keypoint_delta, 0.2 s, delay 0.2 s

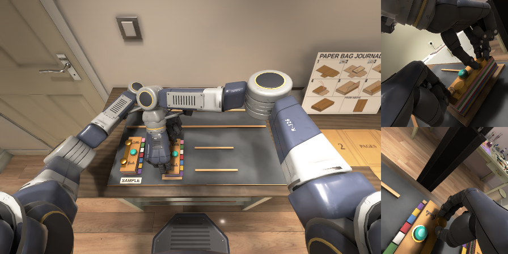R -84 517 218, 0 100 1, 9 0 -100, 17, tips 15 31 124, 23 63 125, 6 63 125, -10 40 63, -21 39 56. L -64 527 320, 37 86 -36, -71 51 49, 0, tips 21 -44 81, 17 -51 125, 6 -44 74, -10 -40 66, -22 -39 59. Base. Head 0 54. Camera 1473, 0 81 58, 100 0 0

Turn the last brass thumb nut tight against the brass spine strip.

R501500500519500479481500519t500509498i500498499m500495498r500500496l500500497 L501503500499500499499500499t501500501i499498500m500500500r500500500l500501501 B500500500
